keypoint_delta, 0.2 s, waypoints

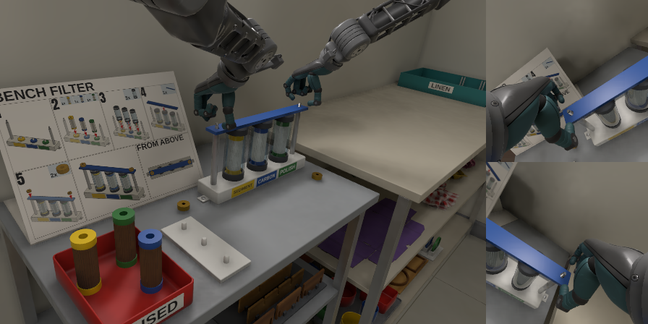R 191 298 1018, 0 100 1, -71 -1 71, 30, tips 16 16 107, 16 78 108, 6 44 73, -10 41 65. L -38 299 788, 0 100 1, 71 0 -71, 30, tips 16 -16 107, 16 -77 108, 6 -44 74, -10 -40 65. Base. Camera 487, 4 44 90, 100 -9 0

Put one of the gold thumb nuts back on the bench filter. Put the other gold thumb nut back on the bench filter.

R500468500498500503503500496t499500500i500500500m500500499r500500500 L500468500502500496497500503t500499500i500500500m500500500r500500500 B500500500
